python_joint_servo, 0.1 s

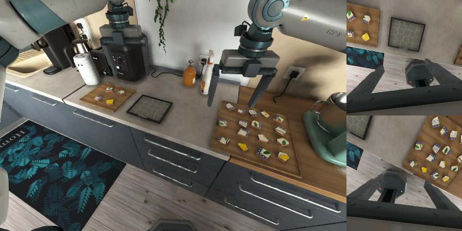R joints 104 40 -80 118 -71 102 -99, 494 -170 287, 0 0 -100, 0 -100 0, 128. L joints 107 35 -88 86 103 -102 53, 649 212 306, 0 0 -100, 0 -100 0, 128. Torso joints 760. Base. Head 3 46. Camera 135 3 586, 69 4 -72, 6 -100 0
right.servo_j([1.824, 0.690, -1.392, 2.052, -1.236, 1.773, -1.727])
right.gripper.move(0.128)
left.servo_j([1.870, 0.605, -1.535, 1.505, 1.805, -1.789, 0.931])
left.gripper.move(0.128)
torso.move(0.760)
base.move(0.000, 0.000, 0.000)
head.move(0.060, 0.800)

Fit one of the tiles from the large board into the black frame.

right.servo_j([1.824, 0.690, -1.392, 2.053, -1.235, 1.774, -1.726])
left.servo_j([1.870, 0.605, -1.534, 1.506, 1.805, -1.789, 0.932])
base.move(0.039, 0.047, -0.018)
